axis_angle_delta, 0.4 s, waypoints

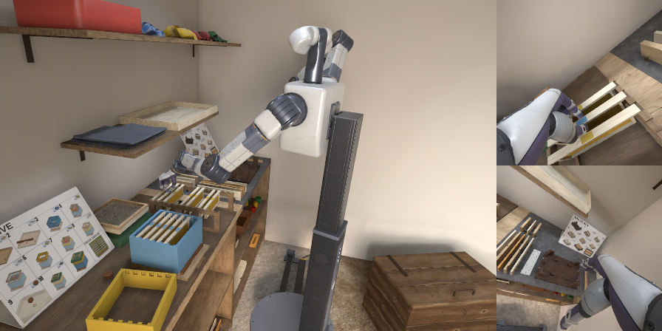R 412 -470 462, 0 0 -100, 100 0 0, 96, tips 15 -12 123, 21 106 124, 4 106 125, -13 107 122, -28 104 102. L 682 180 129, 0 0 -100, -97 -26 0, 2, tips 15 -35 125, 16 -59 126, 6 -44 68, -10 -40 60, -21 -40 55. Base. Camera -354 1207 835, 46 -81 -36, -86 -51 5

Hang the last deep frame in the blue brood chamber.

right position: 0.0 0.0 0.0
left position: -0.2 0.0 2.4; rotation: 0.13 -0.99 0.00 2.0; gripper: 0.0; thumb: 0.1 -0.9 -0.2; index: 0.0 0.8 -0.2; middle: 0.0 0.0 -0.3; ring: 0.0 -0.1 -0.2; little: 0.0 0.0 -0.2
base: 0.0 0.0 0.0
